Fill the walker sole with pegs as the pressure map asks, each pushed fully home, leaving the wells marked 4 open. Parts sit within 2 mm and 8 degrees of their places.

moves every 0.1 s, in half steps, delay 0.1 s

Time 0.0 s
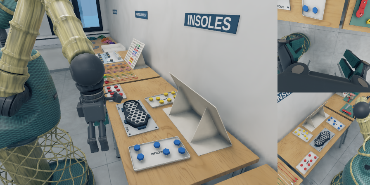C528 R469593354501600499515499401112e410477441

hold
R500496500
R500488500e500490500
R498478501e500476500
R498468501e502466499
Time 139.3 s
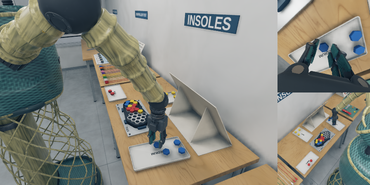C528 R521647403500600500585500447040e471497344

R498508501
hold
hold
R500500500500500500478
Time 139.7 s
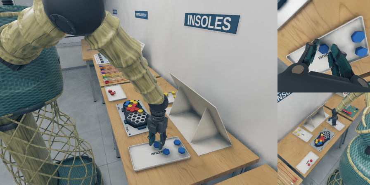C528 R521649403500600500585500447040e472498345

hold
R498498501
hold
hold
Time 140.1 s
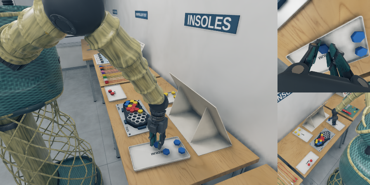C528 R521649403500600500585500447029e472498345

hold
R498488501
R499472503e485486488
R494448513500502500500e478476486
R487432528500504500500e478462493
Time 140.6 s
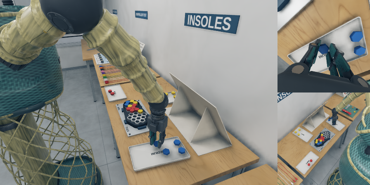C528 R521646403500600500585500447028e471496344

R477438556500506500500e495456518
R466456583498506501500e514460543
R461476596498506501500e529466562
R457488598500508500500e537474569
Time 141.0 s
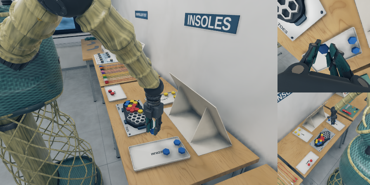C528 R516634414500600500583500444028e470488347

R456496597500508500500e539480573
R457498598503508501500e539484580
R458500600503508501500e538486585
R457500601500508500500e537490584
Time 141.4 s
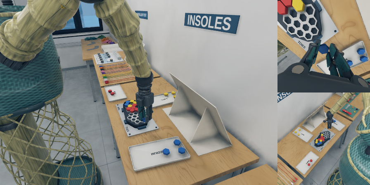C528 R507632435500600500579500439028e478482364

R459502597500506500500
R460504592503506501500
R467506577503506501500e523500571
R474510558502506499500e519508554
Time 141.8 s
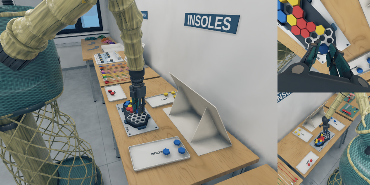C528 R498633457500600500576500435028e486480385

R484514534
R493516514
R498510504
hold
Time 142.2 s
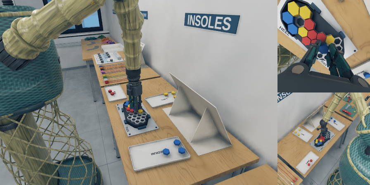C528 R494636465500600500574500433028e489482394

hold
hold
hold
R501508502
R501516502
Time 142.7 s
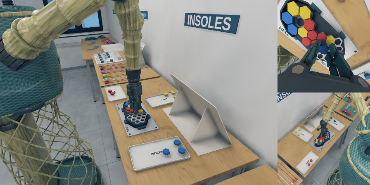C528 R494636465500600500574500433028e489482394

R500518500
R500516500
R500512500
R498508501
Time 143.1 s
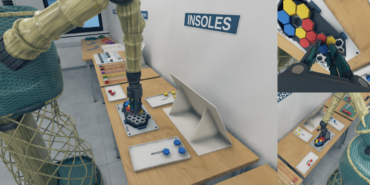C528 R494640465500600500574500433028e491484396

R498504501
R500502500500500500510
R500502500500500500508
hold
